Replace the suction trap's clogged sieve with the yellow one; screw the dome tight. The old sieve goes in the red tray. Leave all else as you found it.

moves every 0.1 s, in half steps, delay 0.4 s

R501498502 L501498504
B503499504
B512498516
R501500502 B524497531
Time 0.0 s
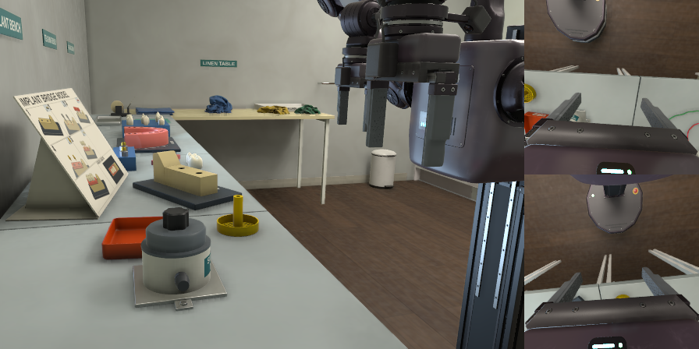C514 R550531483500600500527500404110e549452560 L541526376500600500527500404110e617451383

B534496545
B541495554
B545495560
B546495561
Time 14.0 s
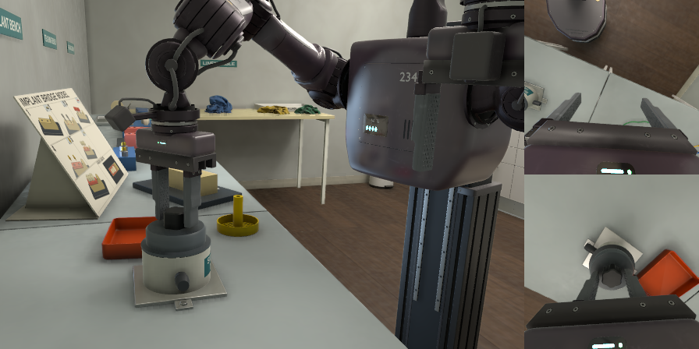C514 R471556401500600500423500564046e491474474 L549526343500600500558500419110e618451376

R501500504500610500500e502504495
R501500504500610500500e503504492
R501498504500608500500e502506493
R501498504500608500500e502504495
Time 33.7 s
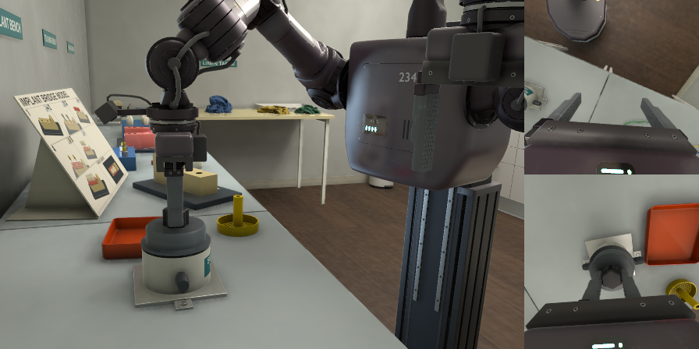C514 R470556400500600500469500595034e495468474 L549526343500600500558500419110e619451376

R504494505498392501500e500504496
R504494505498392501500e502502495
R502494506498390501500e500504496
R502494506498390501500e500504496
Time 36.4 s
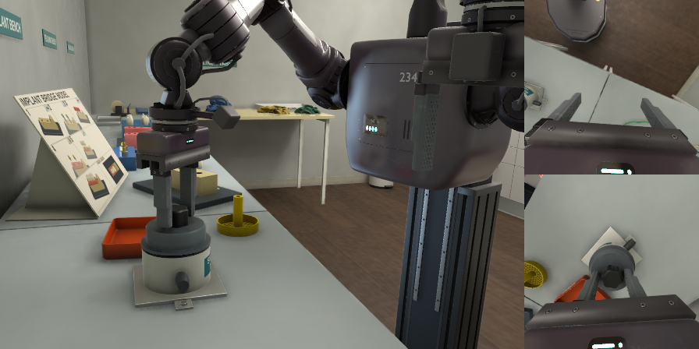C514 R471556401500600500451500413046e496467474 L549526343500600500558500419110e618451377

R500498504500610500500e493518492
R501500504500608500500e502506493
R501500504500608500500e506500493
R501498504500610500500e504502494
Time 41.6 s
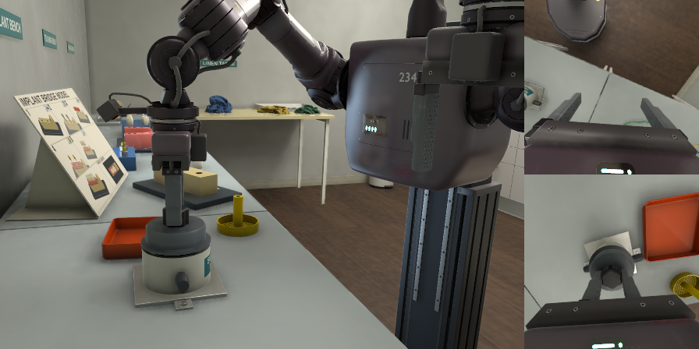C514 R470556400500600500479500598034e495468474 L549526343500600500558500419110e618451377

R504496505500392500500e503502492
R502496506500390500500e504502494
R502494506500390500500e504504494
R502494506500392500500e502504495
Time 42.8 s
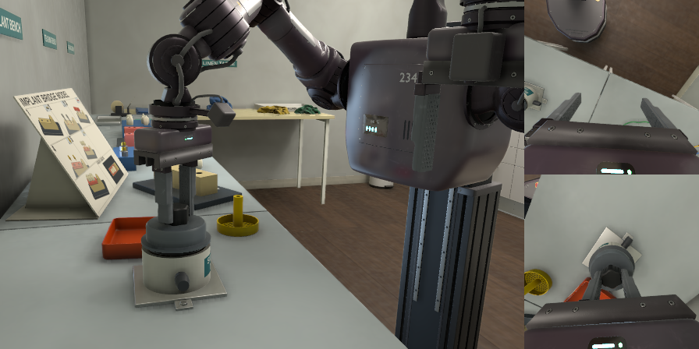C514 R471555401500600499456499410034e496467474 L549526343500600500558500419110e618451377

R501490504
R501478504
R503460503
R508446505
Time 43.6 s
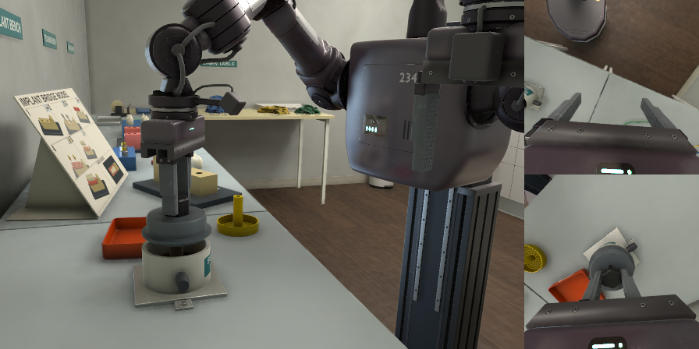C514 R471552401500600500477500403034e500464474 L549526343500600500558500419110e618451377

R598506527
R591518525
R567546519
R541572512
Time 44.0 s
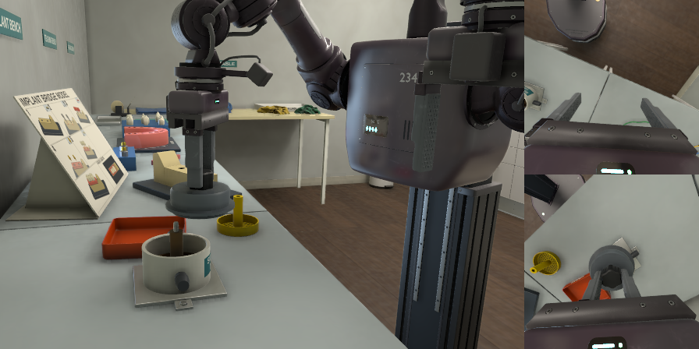C514 R482542404500600500476500403034e501457480 L550525343500600500558500419110e618451377

R517588506
R504590505
R501570504
R501546504
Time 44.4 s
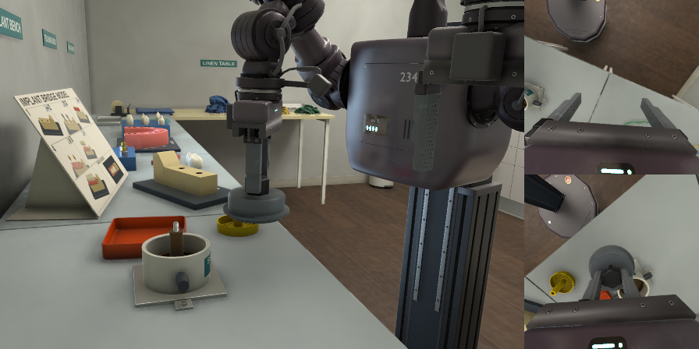C514 R501548409500600500476500403034e499457484 L550525343500600500558500419110e618451376

R501528504
R501516502498500501512
hold
hold
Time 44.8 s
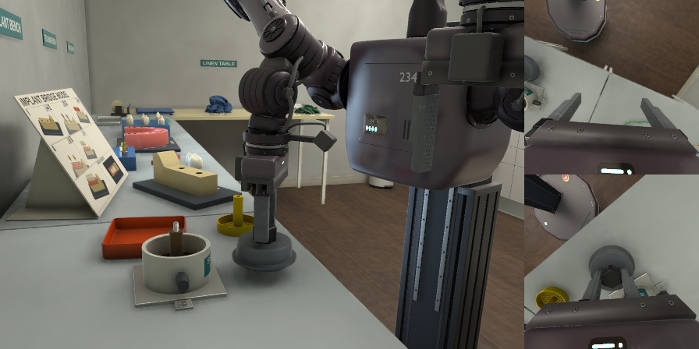C514 R503566409500600500476500403034e494465479 L549526343500600500558500419110e618451376

hold
hold
hold
R501498504
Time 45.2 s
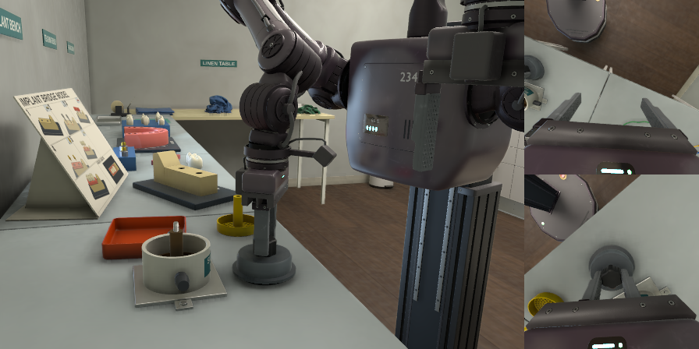C514 R503570409500600500476500403034e493467478 L550525343500600500558500419110e618451376

hold
hold
hold
hold
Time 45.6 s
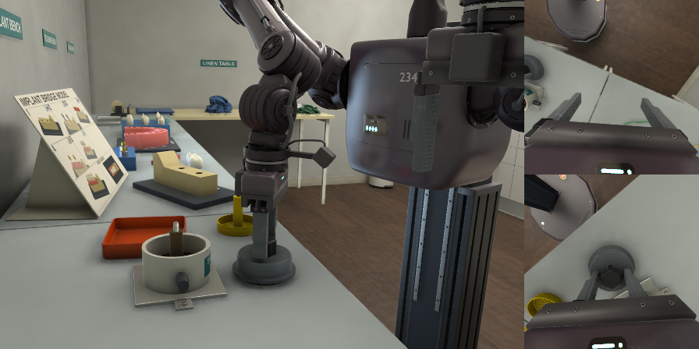C514 R503571409500600500476500403046e493467478 L549526343500600500558500419110e618451376

hold
R499498503
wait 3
R501486502
R501470502
R498446501
R491428499
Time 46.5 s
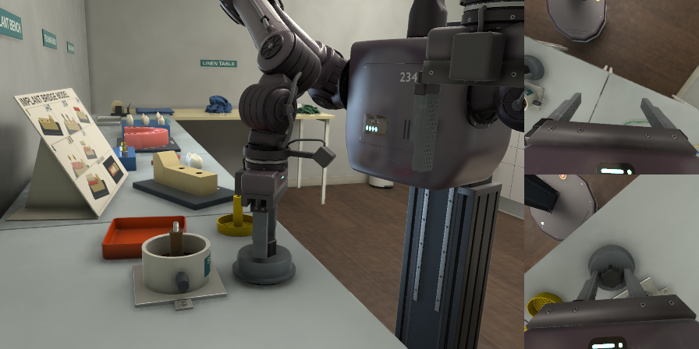C514 R503570409500600500476500403046e493467478 L549526343500600500558500419110e618451376

R468430495
R444446489
R421472483
R404492479
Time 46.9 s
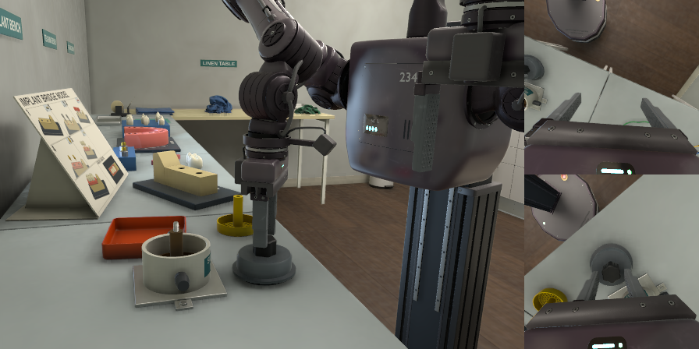C514 R503566409500600500476500403046e494464480 L549526343500600500558500419110e618451376

R403502477
R413508479
R439530487
R464552494
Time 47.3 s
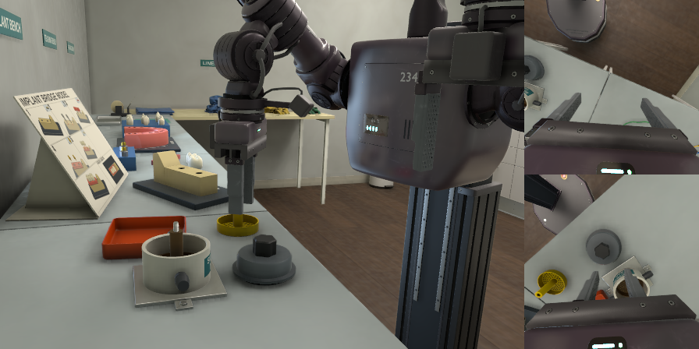C514 R491552406500600500476500403046e497460481 L550525343500600500558500419110e618451376

R483558500
R496552501
R501540504
R501526504
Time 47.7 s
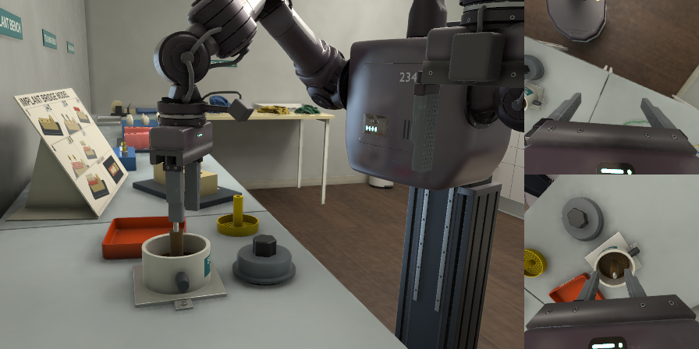C514 R473556401501600500476500403046e497466474 L549526343500600500558500419110e618451376

R501512504
hold
hold
R501498504500500500469
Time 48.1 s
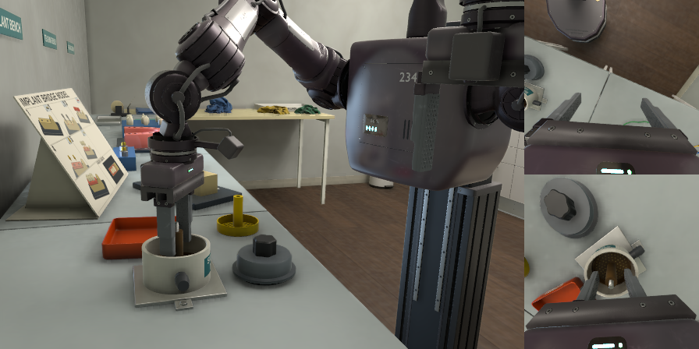C514 R470567400500600500476500403046e494472472 L549526343500600500558500419110e618451377

hold
hold
hold
hold
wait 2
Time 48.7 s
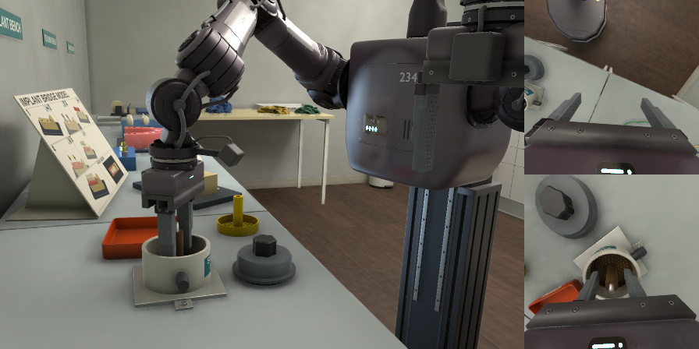C514 R471569400500600500476500403046e493473472 L549526343500600500558500419110e618451376

R501498502500500500494
hold
hold
R501486504
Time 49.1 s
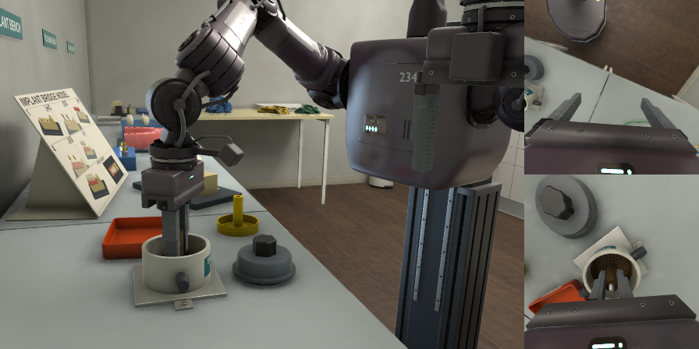C514 R471569400500600500476500403018e493473472 L549526343500600500558500419110e618451376

R501472504
R501448502
R501428504
R501420504
R501414504
R498420507
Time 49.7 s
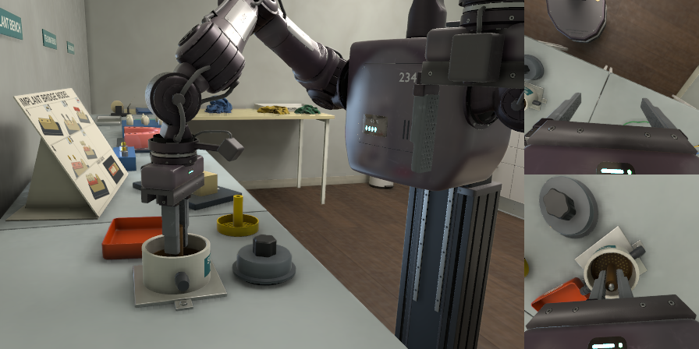C514 R471566400500600500476500403018e494472472 L549526343500600500558500419110e618451377

R494434517
R483460539
R471492560
R459504578500502500500
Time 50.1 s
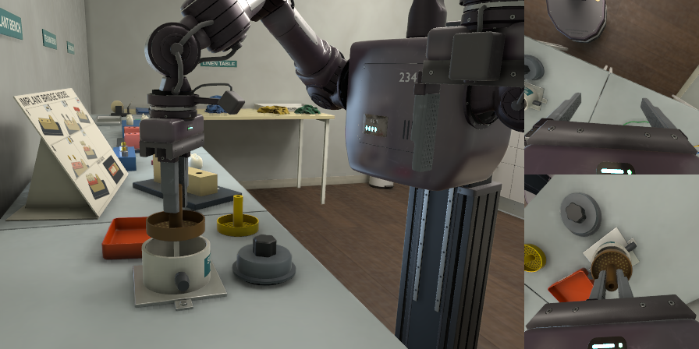C514 R471549400500600500477500403018e498464474 L549526343500600500558500419110e619451377

R453504591
R453500595500502500500
R454504594
R461520583500502500500
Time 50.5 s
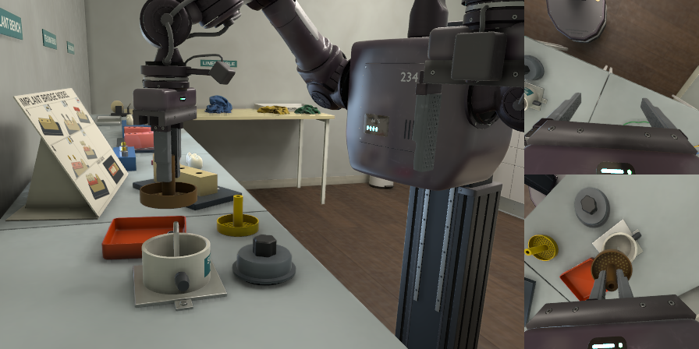C514 R466543410500600500476500403018e499459480 L550526343500600500558500419110e618451376

R466538568502504499500
R475558546e460536524
R488568524e456544514
R496554512e470536505
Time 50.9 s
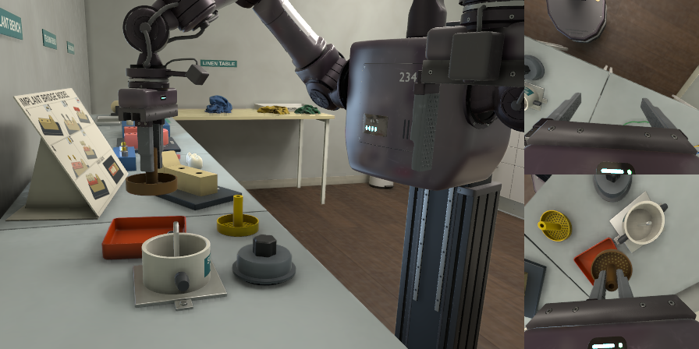C514 R455544429500600499475499403018e493456496 L549525343500600500558500419110e618451376

R502532506
R503512503498502501500
hold
hold
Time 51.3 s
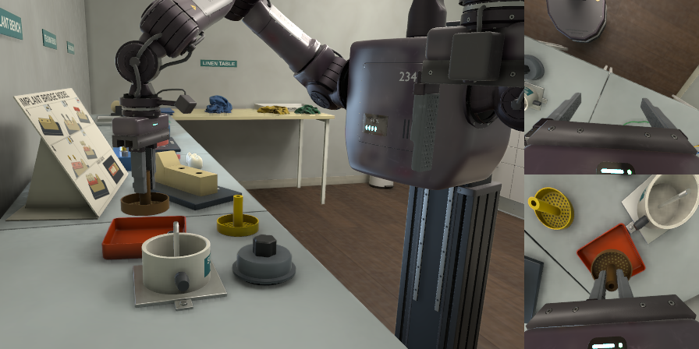C514 R450557438501600500473501404018e485462503 L549526343500600500558500419110e618451376

hold
R501508502
R501518502
R501532502
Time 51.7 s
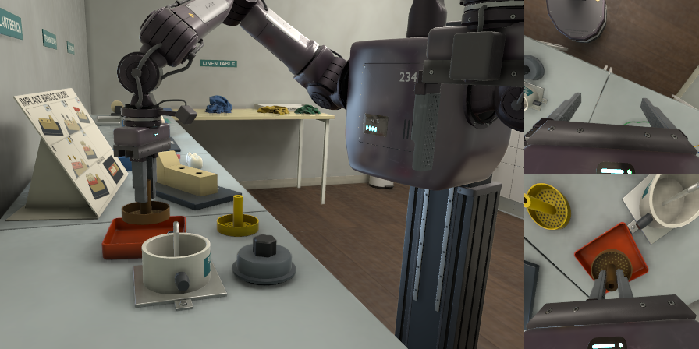C514 R450559438500600500473500404018e483464504 L550525343500600500558500419110e618451376

R501540502e482530492
R503536501e481532494
R501524502e484526497
R500516504
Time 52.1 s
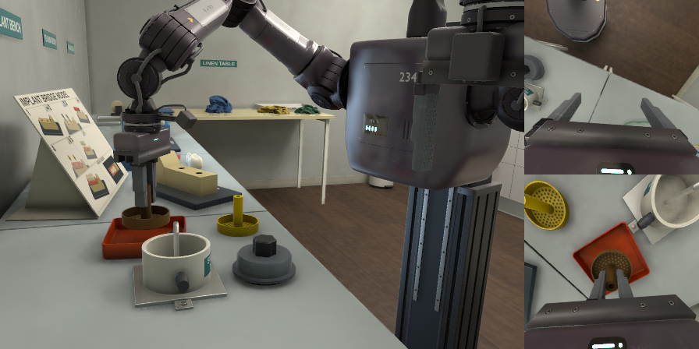C514 R450562438500600500473500404018e483465503 L549526343500600500558500419110e618451376

R501510504500500500528
R503504501
hold
hold
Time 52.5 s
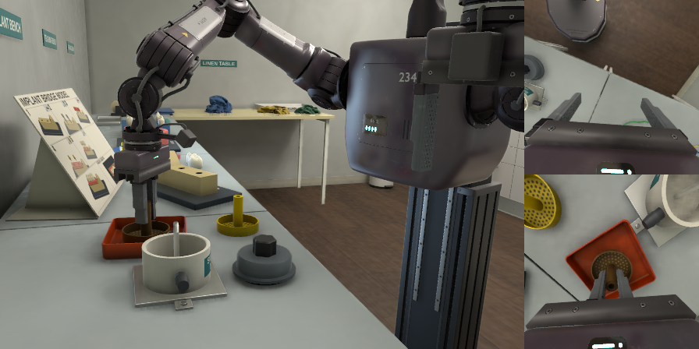C514 R450570438500600500473500404018e479471503 L549525343500600500558500419110e618451376

hold
hold
hold
hold
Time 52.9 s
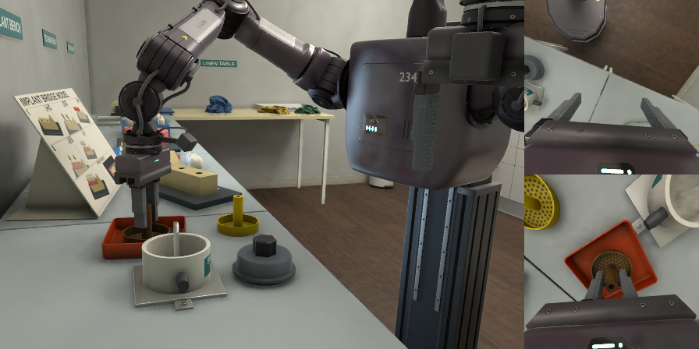C514 R450571438500600500473500404035e479471503 L549526343500600500558500419110e618451376

R501486502
R501470502
R501448502
R506430504
R519430512
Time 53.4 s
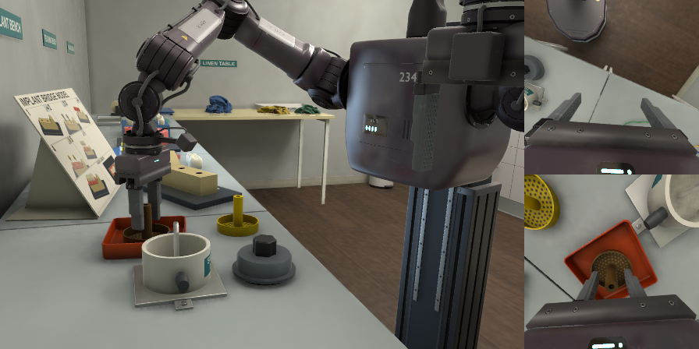C514 R450571438500600500473500404046e479471503 L549526343500600500558500419110e618451376

R538444522
R562466534
R580486542
R589496548
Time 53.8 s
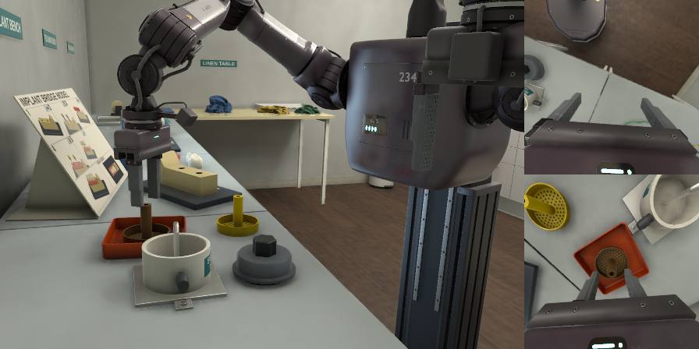C514 R451558438500600500473500404046e481467504 L549526343500600500558500419110e618451376

R592498551
R593500548
R590502545e510498543
R572512539
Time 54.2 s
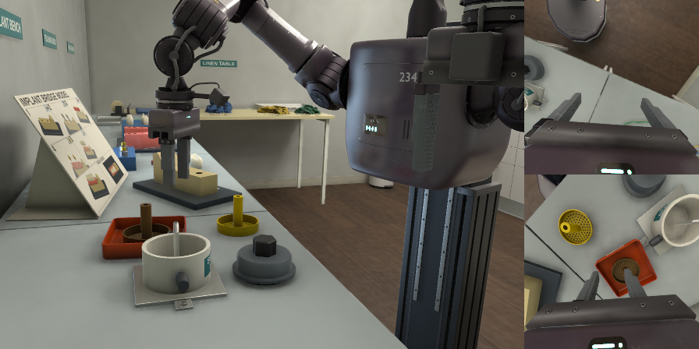C514 R465552446500600500473500404046e484462515 L549525343500600500558500419110e618451376

R554522529
R529528515
R511526507
R503514503
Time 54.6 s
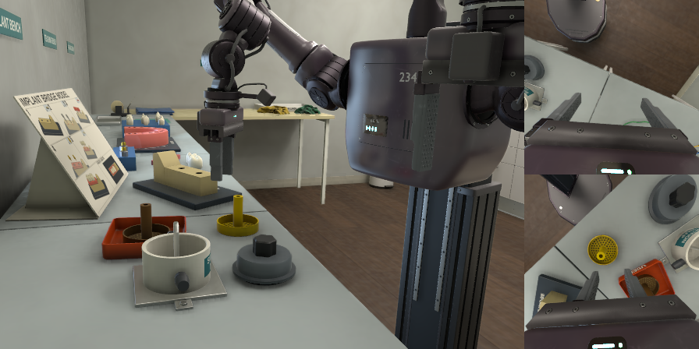C514 R484553456499600500473499404046e486461528 L549525343500600500558500419110e618451376

R503504501
hold
hold
R501506502
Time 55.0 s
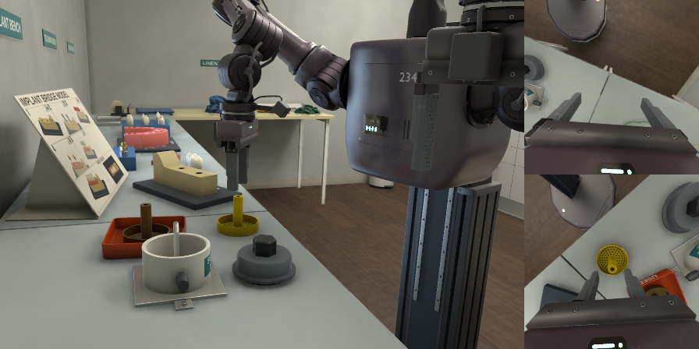C514 R490558459500600500473500404046e484463530 L549526343500600500558500419110e618451376

R501516502
R502530499e482518486
R502542499e475532484
R502542499e477530485
